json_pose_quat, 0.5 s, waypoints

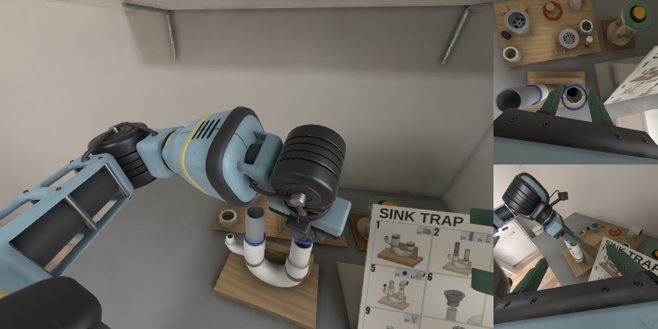R 442 -138 341, 23 89 -40, 96 -27 -4, 110. L 474 59 232, 42 -3 -91, -9 -100 -1, 47. Base. Camera 187 40 547, 75 38 -55, 45 -89 0
{"right": {"position": [0.442, -0.138, 0.341], "rotation": [0.345, -0.674, -0.495, -0.426], "gripper": 0.110}, "left": {"position": [0.474, 0.059, 0.232], "rotation": [0.006, 0.975, -0.047, 0.215], "gripper": 0.047}, "base": [0.000, 0.000, 0.000]}

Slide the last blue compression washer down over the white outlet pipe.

{"left": {"position": [0.475, 0.058, 0.206], "rotation": [0.004, 0.976, -0.045, 0.215], "gripper": 0.043}}
